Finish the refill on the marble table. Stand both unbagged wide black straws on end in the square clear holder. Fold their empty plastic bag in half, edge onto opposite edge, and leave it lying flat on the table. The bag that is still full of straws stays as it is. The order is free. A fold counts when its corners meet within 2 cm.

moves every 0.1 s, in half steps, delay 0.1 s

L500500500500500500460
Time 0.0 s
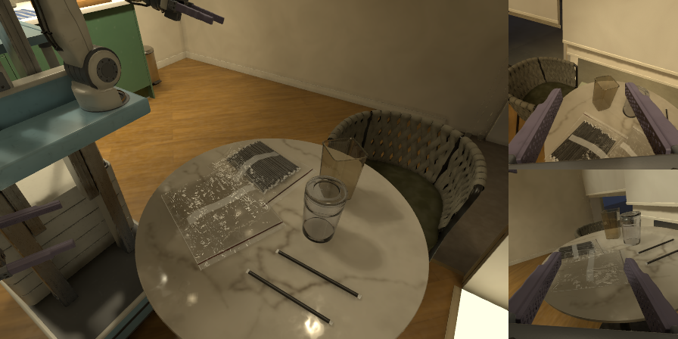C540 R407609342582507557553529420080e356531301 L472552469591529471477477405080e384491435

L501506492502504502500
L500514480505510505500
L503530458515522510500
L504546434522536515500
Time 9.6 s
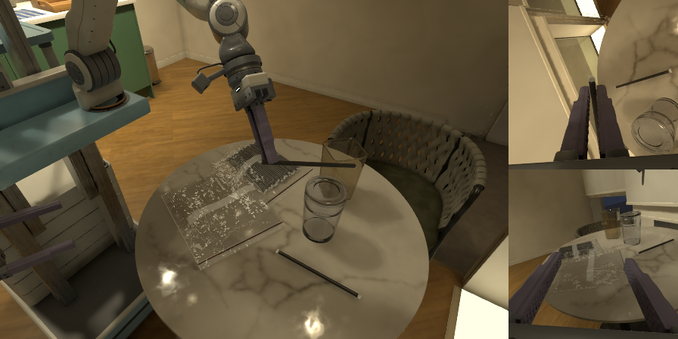C540 R407609342582507557553529420080e356531301 L504578354529573438454567557008e427501427

L573468597451438540500
L578476602449438540500
L580482606447438538500
L582482607445438536500
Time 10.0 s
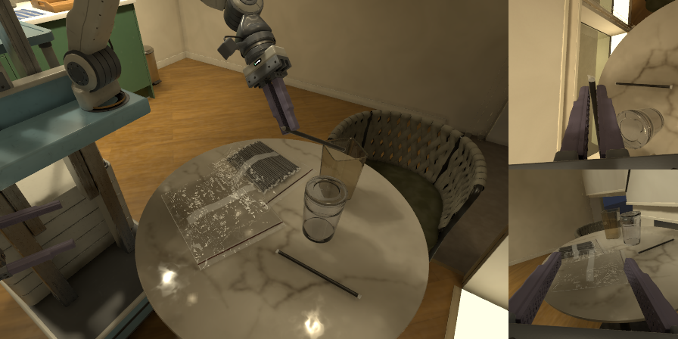C540 R407609342582507557553529420080e356531301 L515573368536562431426565519008e430501434

L582482609446438534500
L583482611444440532500
L583482613442442527500
L583480613443444525500
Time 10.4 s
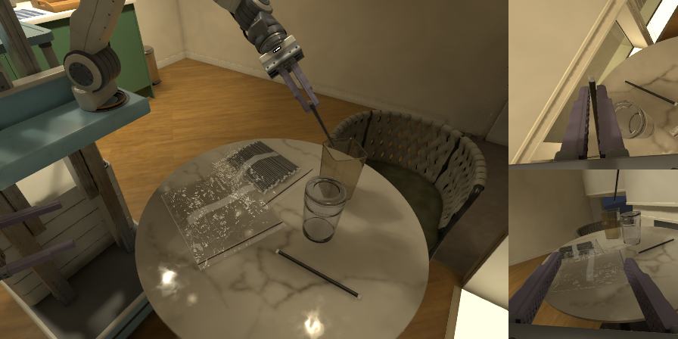C540 R407609342582507557553529420080e356531301 L528570385549549428416549476008e434503440

L583480613441444521500
L583482613442446517500
L578482606446450514500
L569486595452458510500
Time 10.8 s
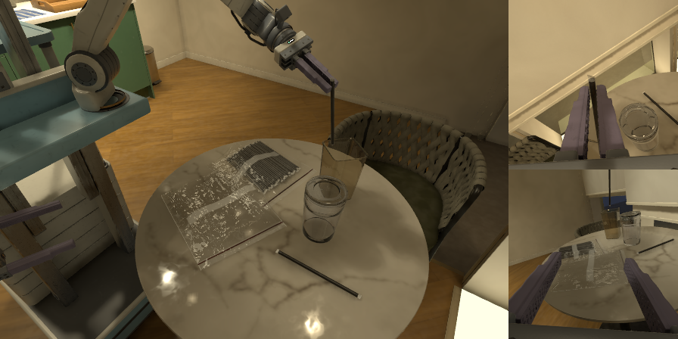C540 R407609342582507557553529420080e356531301 L541567402565534432424526441008e438506446

L553486575463468506500
L538492555471476503500
L522494533
L512498516492492501500
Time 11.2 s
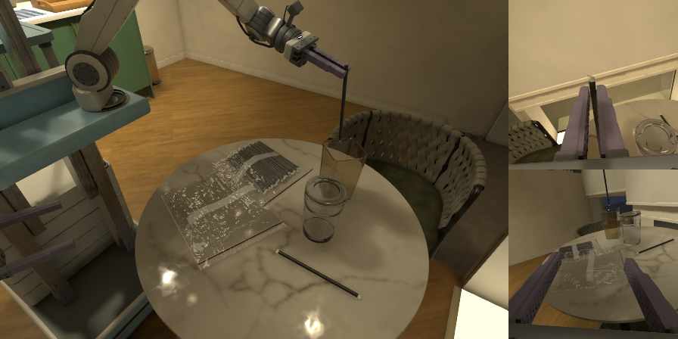C540 R407609342582507557553529420080e356531301 L549565414575523438435510425008e441508449

L505498507
L502498502
hold
hold
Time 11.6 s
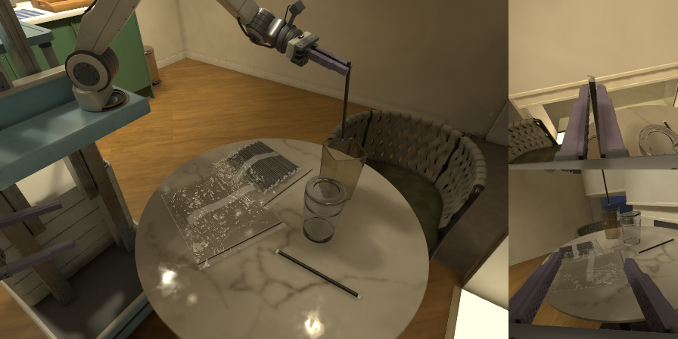C540 R407609342582507557553529420080e356531301 L550565415577522440437508423008e442508449

L500510498
L502524496500500502500
L507548493502500504500
L509570491503500504500
L512594487505500505500
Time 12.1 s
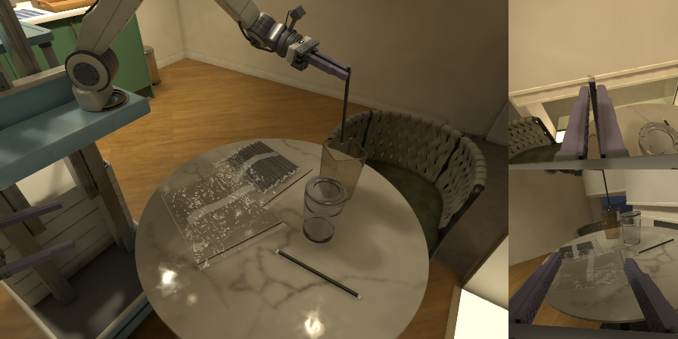C540 R407609342582507557553529420080e356531301 L551571414576524440437507423008e444511449

L512610485505500505500
L512622483505500507500
L512626483507500507500
L512626485507500505500
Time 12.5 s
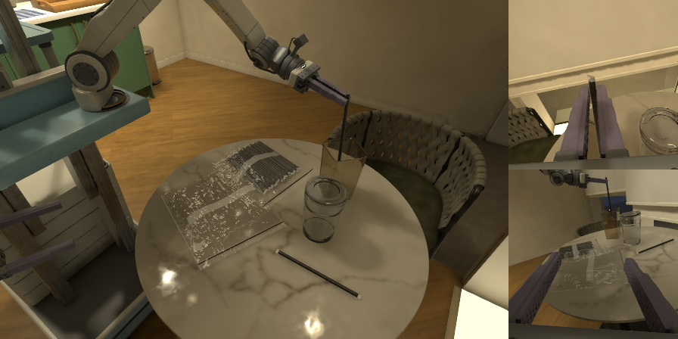C540 R407609342582507557553529420080e356531301 L553588412575528440436508423008e453519448

L512622485508500503500
L512614487508500501500
L511602491508500499500
L509582495508498497500
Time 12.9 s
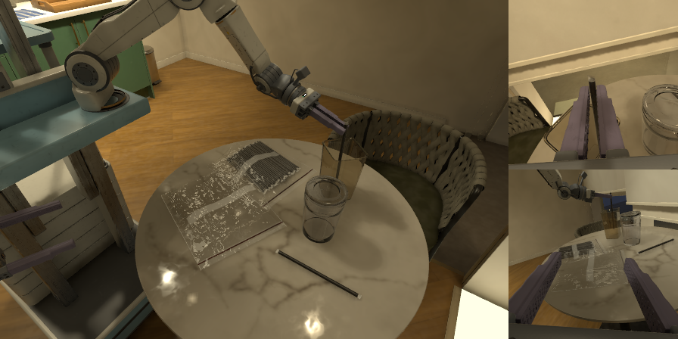C540 R407609342582507557553529420080e356531301 L555606410575531441436510424008e460530446

L506564499508498497500
L504542500506498497500
L504526502506498497500
L502514502
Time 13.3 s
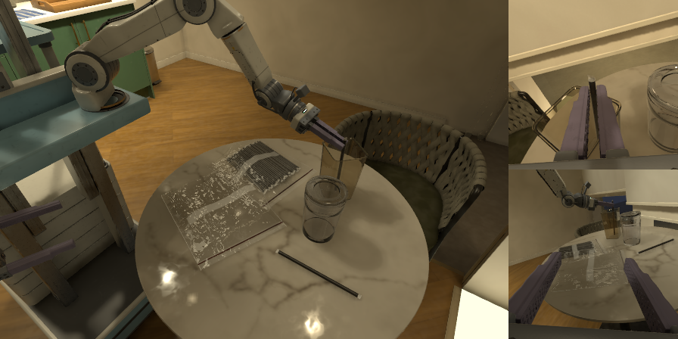C540 R407609342582507557553529420080e356531301 L556614410576532443437514424008e464535446

hold
hold
hold
hold
L500500500500500500531
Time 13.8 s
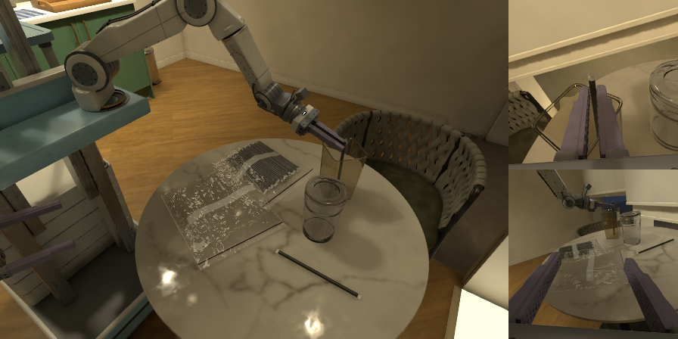C540 R407609342582507557553529420080e356531301 L556615410576532444437516424009e464535446

L500498500
L496492503
L489484509
L476470519
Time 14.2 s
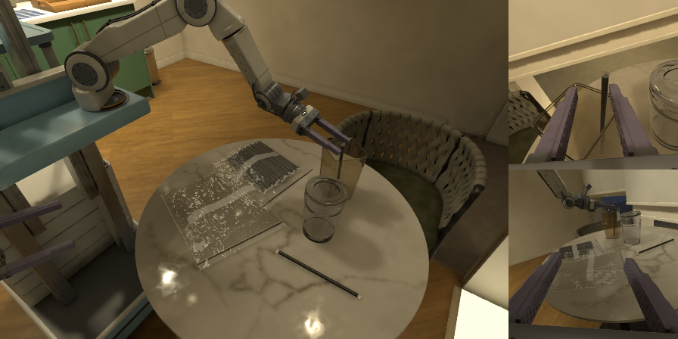C540 R407609342582507557553529420080e356531301 L555615410576532444437516424040e463535446

L463458526
L449452524506506501500
L438456513512514501500
L431472490522526501500
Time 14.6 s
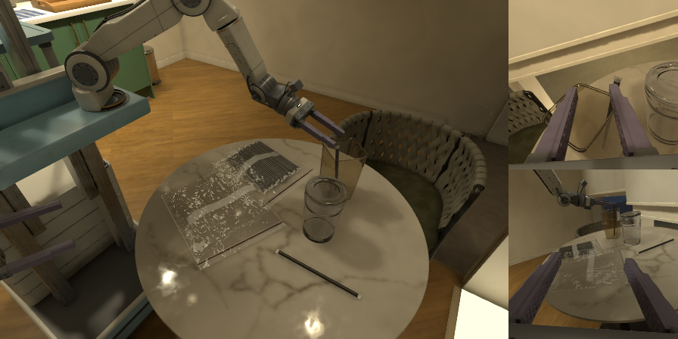C540 R407609342582507557553529420080e356531301 L550609413576533444437517424040e459527448

L428492465532540498500
L425514439543554495500
L423532420553564492500
L422542410560572489500
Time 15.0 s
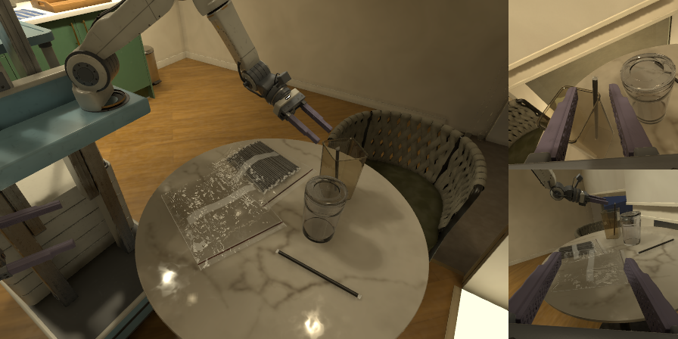C540 R407609342582507557553529420080e356531301 L539608408564542435423529443040e455521447

L422546408562576485500
L422548408563580481500
L422548410563582477500
L424548410564584473500
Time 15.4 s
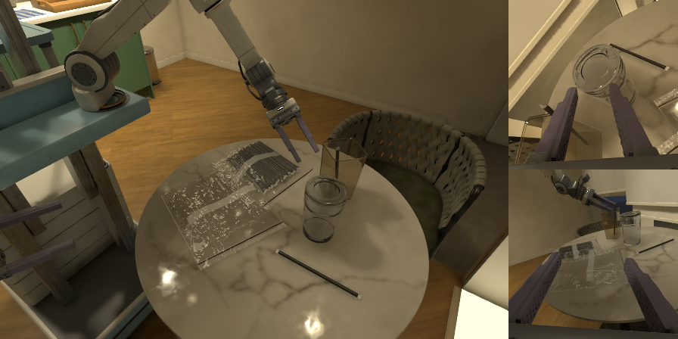C540 R407609342582507557553529420080e356531301 L527615394540561431412547490040e453520440

L426546413562586469500
L426546413561588465500
L428546415559590463500
L433548417557590461500
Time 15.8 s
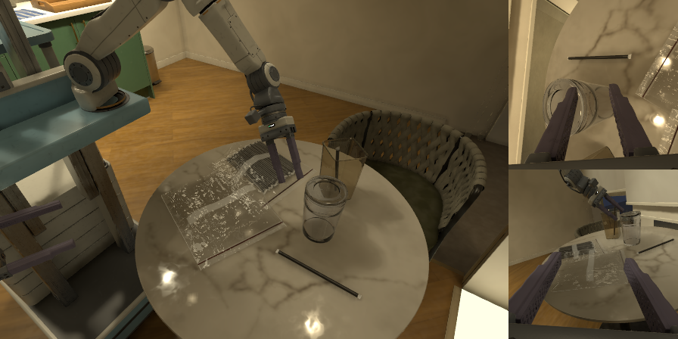C540 R407609342582507557553529420080e356531301 L515622380522577440429555545040e451520429

L443550423555590458500
L460554435553588458500
L476562447550586456500
L497570461548582455500
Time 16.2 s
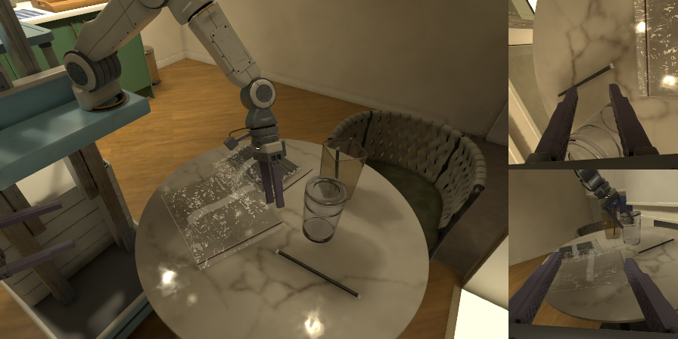C540 R407609342582507557553529420080e356531301 L507630368515589457472546584040e449523417

L513578473543580457500
L525582479541578457500
L530584483539576458500
L528578485535570462500
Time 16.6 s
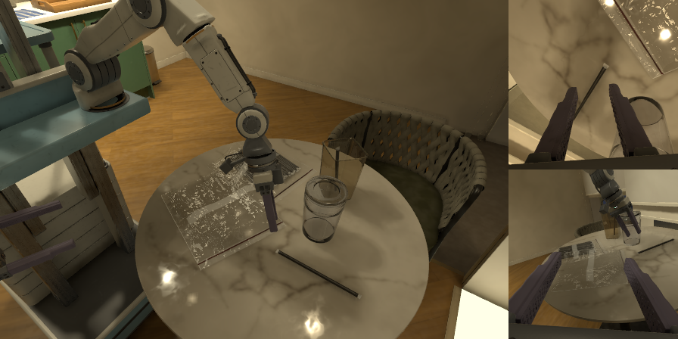C540 R407609342582507557553529420080e356531301 L508642364521593471520525595040e451531408

L526570485530562467500
L522554488523548475500
L515540492516534482500
L509522495509520489500
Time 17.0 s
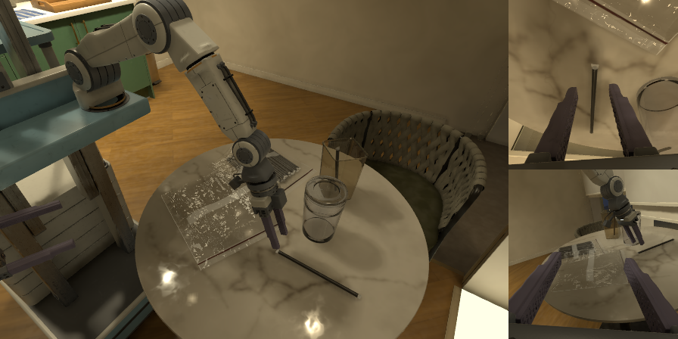C540 R407609342582507557553529420080e356531301 L512653361529593478552504585040e453540403

hold
hold
hold
hold
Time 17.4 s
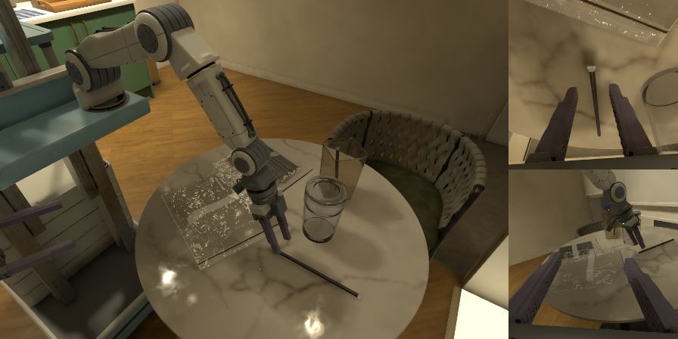C540 R407609342582507557553529420080e356531301 L513655361530593479557500582040e453541402

L504506500500500500486
L506512499
L510524497
L513532495
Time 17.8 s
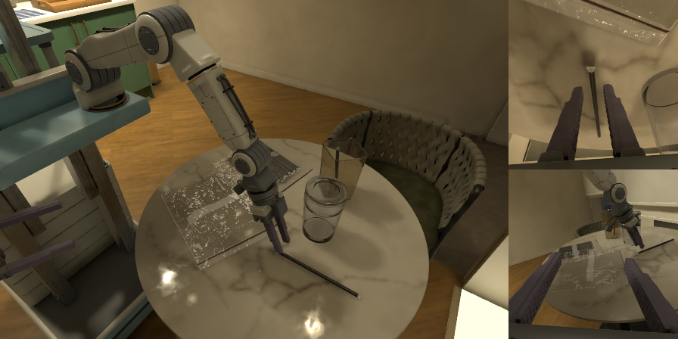C540 R407609342582507557553529420080e356531301 L514656361530593479557500582026e454542402

L511538495
L509536495
L506530497
L504520498
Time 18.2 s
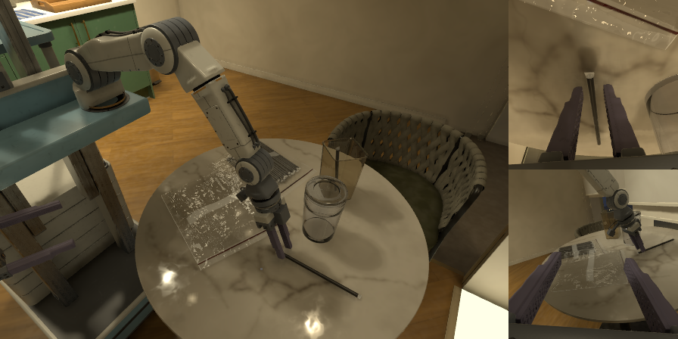C540 R407609342582507557553529420080e356531301 L515662360530593479557500582026e455548401

L502512500
hold
hold
hold
L500500500500500500487
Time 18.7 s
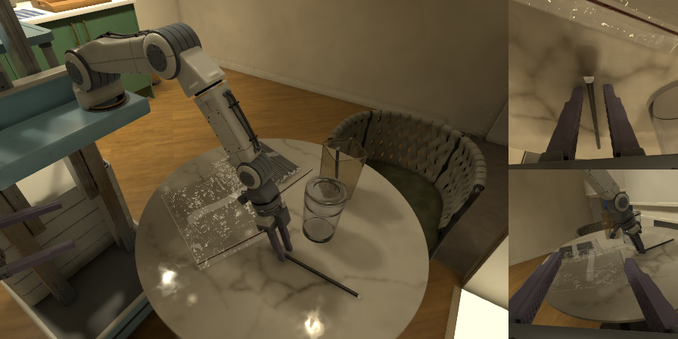C540 R407609342582507557553529420080e356531301 L515663360530593479557500582026e456549401

hold
hold
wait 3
L500500500500500500496
hold
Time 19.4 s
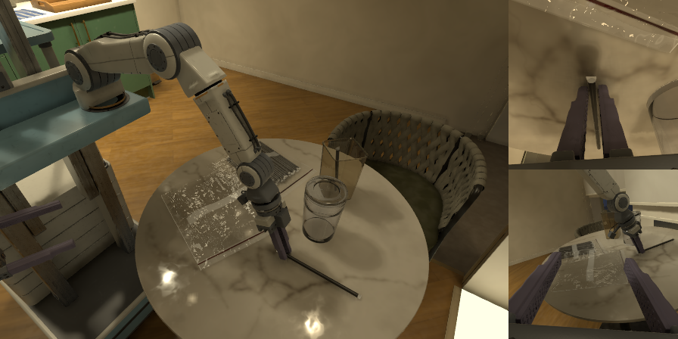C540 R407609342582507557553529420080e356531301 L515663360530593479557500582013e456549401

hold
hold
hold
hold
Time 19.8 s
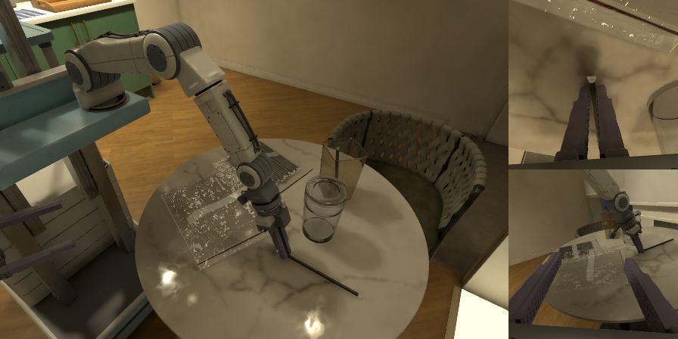C540 R407609342582507557553529420080e356531301 L515663360530593479557500582008e456549401

L500492500
L500480500500498500500
L500458500498494502500
L500434502493486505500
L500404504487476508500
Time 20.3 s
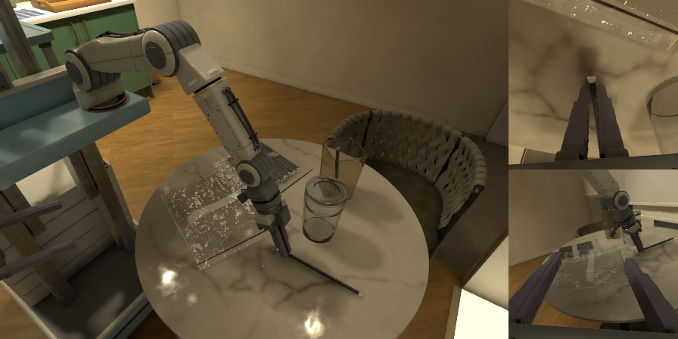C540 R407609342582507557553529420080e356531301 L515660360530593479556501583008e455545402

L497376506478462512500
L498354504470450517500
L497340506463442520500
L498332504457438523500
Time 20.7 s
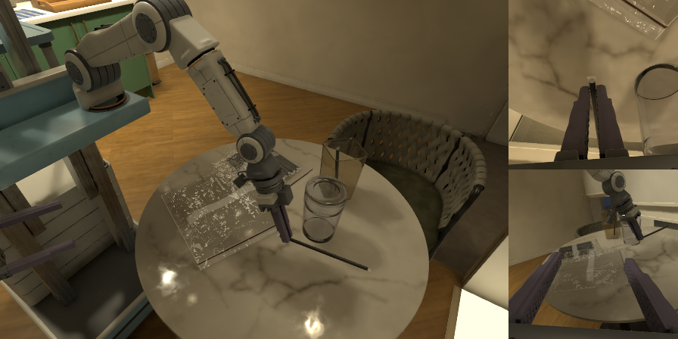C540 R407609342582507557553529420080e356531301 L515641361529592474538514591008e450531408

L498328504453436525500
L498326504449436526500
L498326504447440526500
L498324504445442526500
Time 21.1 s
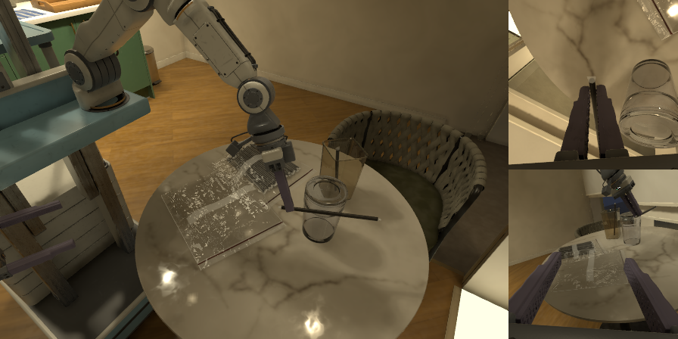C540 R407609342582507557553529420080e356531301 L515615361529588461503540592008e443516417

L500324504443446525500
L502324504441448525500
L503330510439450525500
L509350523438450527500
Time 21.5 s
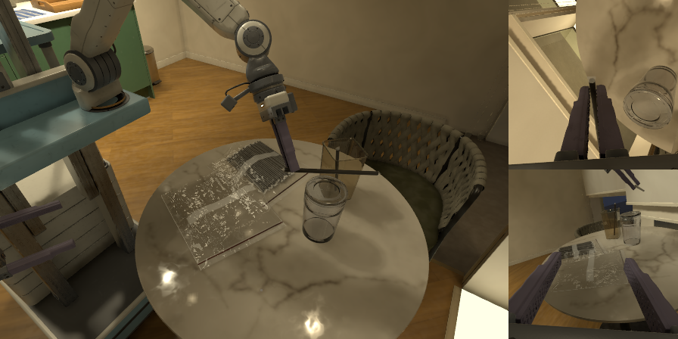C540 R407609342582507557553529420080e356531301 L515588362532577445471563572008e434505426

L519376541438448531500
L533412564439446539500
L542444586440442543500
L552468605440440547500
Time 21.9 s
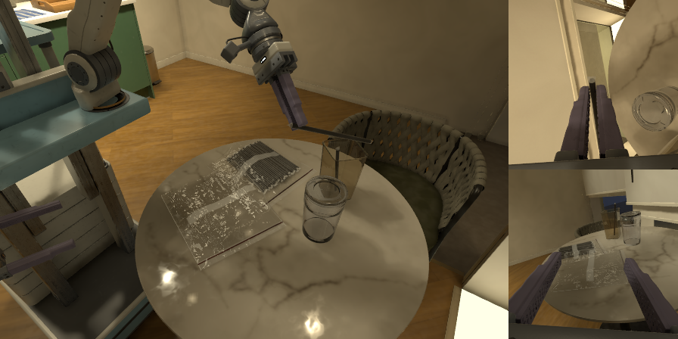C540 R407609342582507557553529420080e356531301 L518569369537563432443574537008e429501434

L559484616438440547500
L564492623436440547500
L565496627434440544500
L565496627433440540500
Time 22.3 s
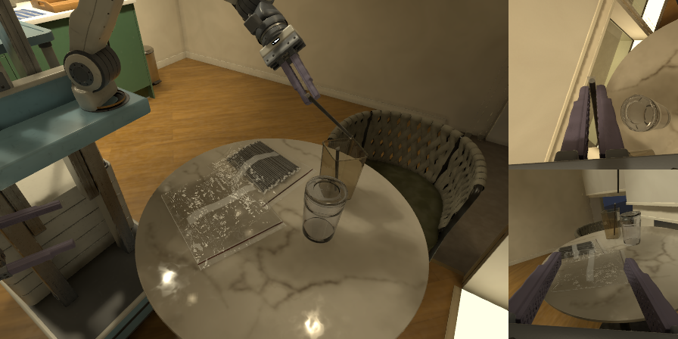C540 R407609342582507557553529420080e356531301 L527566386546550426421561492008e433502442

L565496629433440538500
L565496629431442534500
L565496629432444528500
L562498622435450522500
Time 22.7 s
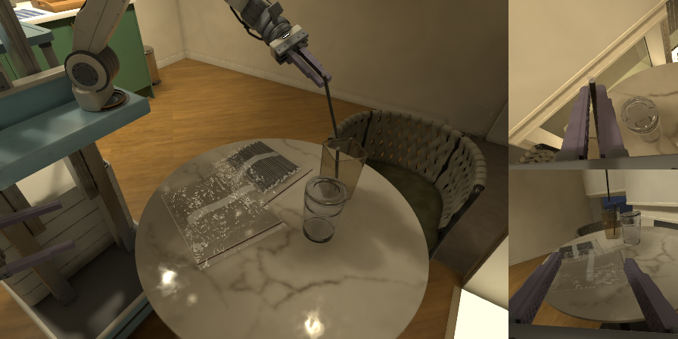C540 R407609342582507557553529420080e356531301 L538566408563532429422529444008e437505449

L555498609444456517500
L542498588454466513500
L531498562467476508500
L518498536
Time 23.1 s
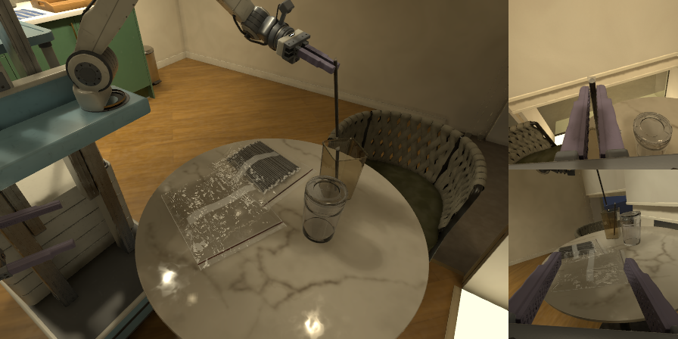C540 R407609342582507557553529420080e356531301 L545565422573520435433507426008e441508454

L510498519490492501500
hold
hold
L500500500
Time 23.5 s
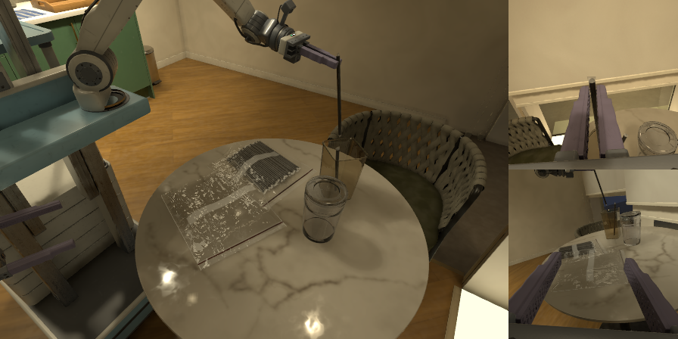C540 R407609342582507557553529420080e356531301 L547565425576516437436501423008e441509455

hold
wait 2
L500510500
L500524500500500502500
L502548500
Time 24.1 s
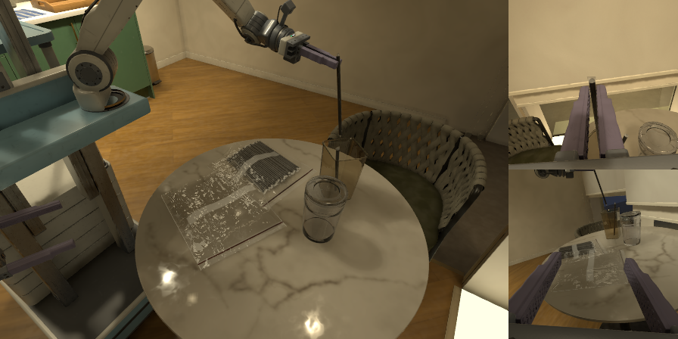C540 R407609342582507557553529420080e356531301 L547566425576516438437501423008e442509455

L504570502498500504500
L506594503497500506500
L506612503
L506622503499502506500
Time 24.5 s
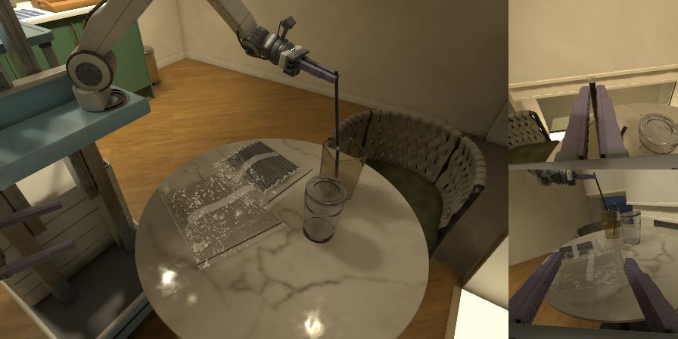C540 R407609342582507557553529420080e356531301 L547579426576518437436499423008e448515456

L506626503
L506626503
L506624503
L506614503500498498500
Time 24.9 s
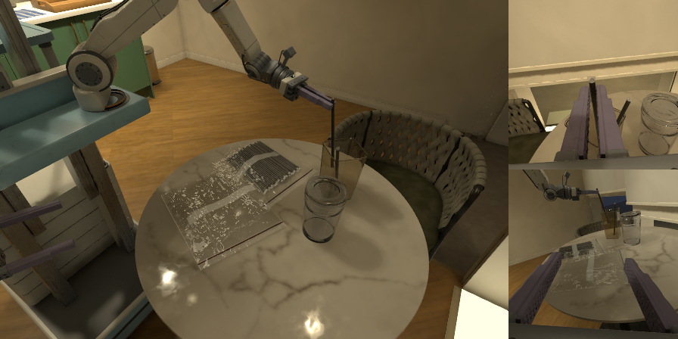C540 R407609342582507557553529420080e356531301 L548598426575519437436497423008e458527458

L506602503500498496500
L506580501501498492500
L506562499503498492500
L504540497503500492500
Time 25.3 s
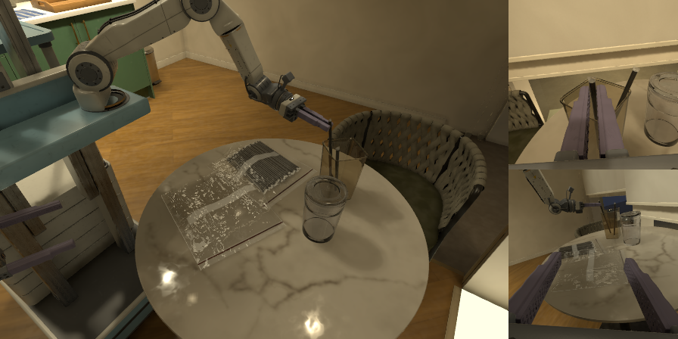C540 R407609342582507557553529420080e356531301 L549612426576517437436500423008e464538459

L504526497503500494500
hold
hold
L500502500
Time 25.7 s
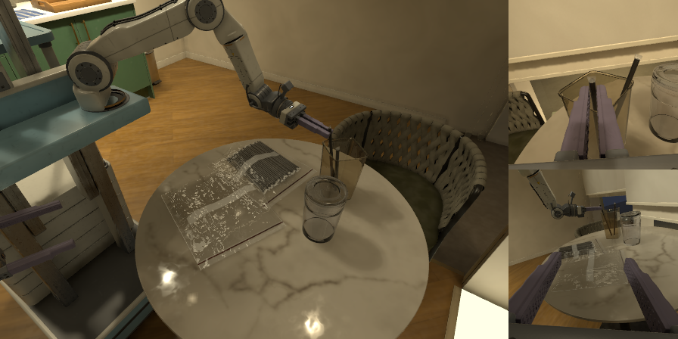C540 R407609342582507557553529420080e356531301 L550615426577515437436502423008e465542459

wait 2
R505504505500500502500 L500500500500500500532
R515508510498500504500 L500498500
R528516519495500509500 L496492503
R541522527492502513500 L489486509
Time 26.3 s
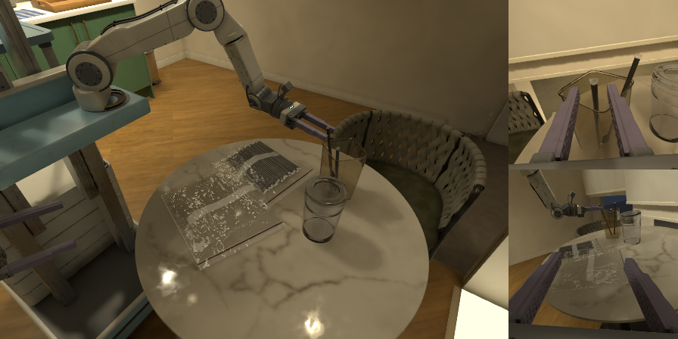C540 R408609343582508557553529420080e358531302 L550615426577515437436502423040e465542459

R554530537488500517500 L476476519
R565536544484498518500 L464468528
R571540547480496518500 L450462532500504500500
R575542549476496517500 L438464529502510500500
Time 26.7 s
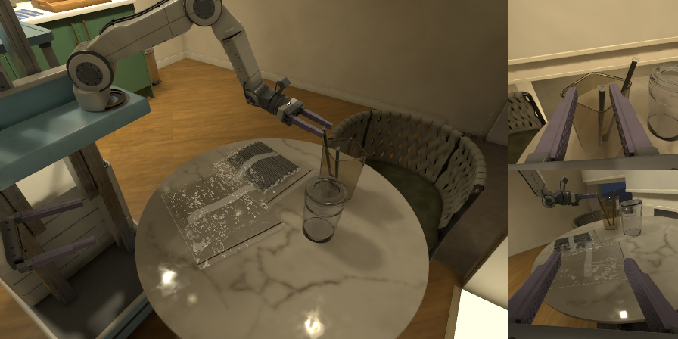C540 R416614349580519557551529419080e370528308 L546612429577515438437502423040e463537462

R575542549474496517500 L424476513506524503500
R574542551472494515500 L416492496510536503500
R572542551472494513500 L408510477514550504500
R572542551473496511500 L402526462518562504500
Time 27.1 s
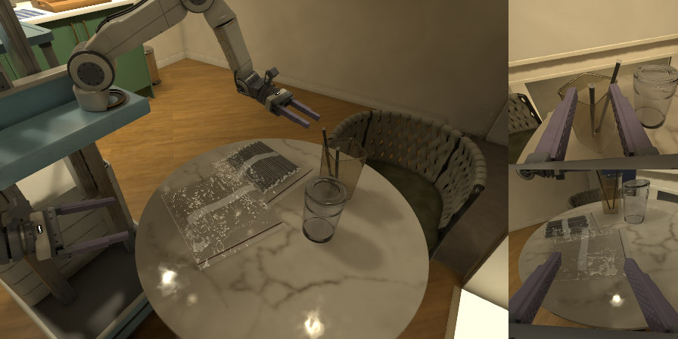C540 R428621356576533555551522417080e383526320 L535608430568518429428504431040e459531466

R568542553473496511500 L401542456522570505500
R564544554475498511500 L401554456526576503500
R555546559476498513500 L406566461530580502500
R546550566478498513500 L410576465532584500500
